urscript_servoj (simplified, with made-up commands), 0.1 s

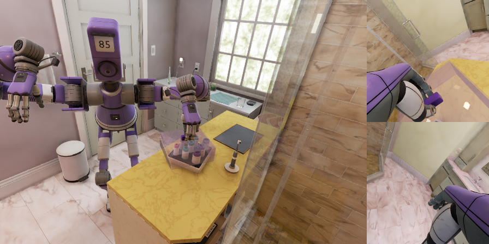R joints 157 67 -65 125 95 -110 63, 419 -251 289, 0 0 -100, 99 -14 0, 96, tips 15 -12 123, 21 106 124, 4 106 125, -13 107 122. L joints 146 75 -79 116 80 -86 44, 520 312 197, 0 0 -100, -100 -6 -1, 11, tips 15 -34 124, 24 -60 125, 6 -60 125, -10 -43 56. Torso joints 220. Base. Camera 1161 77 621, -84 28 -47, 27 96 8
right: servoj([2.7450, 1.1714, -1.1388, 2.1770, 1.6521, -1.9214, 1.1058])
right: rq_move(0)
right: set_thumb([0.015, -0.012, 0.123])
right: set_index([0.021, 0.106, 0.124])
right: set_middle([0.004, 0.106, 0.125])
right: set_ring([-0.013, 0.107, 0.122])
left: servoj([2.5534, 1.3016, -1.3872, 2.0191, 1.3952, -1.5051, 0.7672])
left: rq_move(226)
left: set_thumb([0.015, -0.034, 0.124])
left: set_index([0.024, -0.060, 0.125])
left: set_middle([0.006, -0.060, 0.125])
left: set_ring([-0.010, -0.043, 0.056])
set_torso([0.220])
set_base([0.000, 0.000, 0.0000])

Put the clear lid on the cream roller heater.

right: servoj([2.7456, 1.1717, -1.1384, 2.1780, 1.6524, -1.9217, 1.1062])
left: servoj([2.5693, 1.3463, -1.3742, 2.0957, 1.3530, -1.6069, 0.9313])
left: rq_move(255)
left: set_thumb([0.015, -0.050, 0.118])
left: set_index([0.023, -0.053, 0.123])
left: set_middle([0.006, -0.051, 0.121])
